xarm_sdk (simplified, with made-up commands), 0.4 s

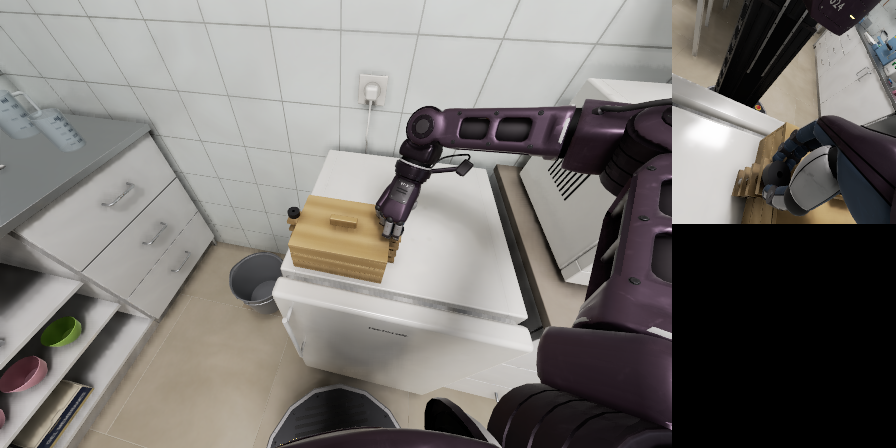R 424 -196 113, 11 -11 -99, -70 70 -15, 21, tips 13 21 104, 20 55 105, 5 54 105, -8 34 53, -17 33 48. Base. Camera 127 -15 513, 63 -11 -77, -17 -99 0
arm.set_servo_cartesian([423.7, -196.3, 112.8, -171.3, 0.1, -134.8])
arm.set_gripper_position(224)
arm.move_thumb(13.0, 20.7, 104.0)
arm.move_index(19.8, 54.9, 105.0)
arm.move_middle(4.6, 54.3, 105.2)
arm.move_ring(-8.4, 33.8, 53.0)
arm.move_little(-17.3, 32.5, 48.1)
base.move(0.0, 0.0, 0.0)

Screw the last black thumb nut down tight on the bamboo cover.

arm.set_servo_cartesian([425.3, -193.9, 114.2, -171.1, 0.3, -183.8])
arm.set_gripper_position(72)
arm.move_thumb(13.8, 34.0, 100.3)
arm.move_index(18.9, 47.5, 102.8)
arm.move_middle(4.5, 46.0, 102.3)
arm.move_ring(-8.3, 33.7, 49.8)
arm.move_little(-17.2, 32.6, 45.5)
base.move(0.2, -0.1, 0.0)
